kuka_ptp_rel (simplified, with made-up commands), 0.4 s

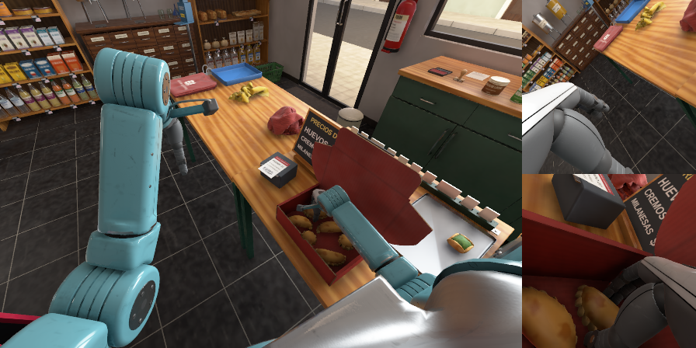R joints 1 20 3 91 -1 -62 39, 421 -412 22, -3 2 -100, 81 -58 -3, 50, tips 15 14 125, 21 79 125, 4 80 125. L joints 52 -24 -25 90 -16 -111 25, 510 -26 382, 0 0 -100, -100 0 0, 96, tips 15 12 123, 21 -106 124, 4 -106 125. Torso joints 449. Base. Head -26 46. Camera 102 -35 687, 63 -30 -72, -43 -90 0

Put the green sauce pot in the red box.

R: PTP_REL {A1 -5.86, A2 4.48, A3 3.83, A4 14.59, A5 9.86, A6 -8.71, A7 -4.54}
R: GRIP(50.8)
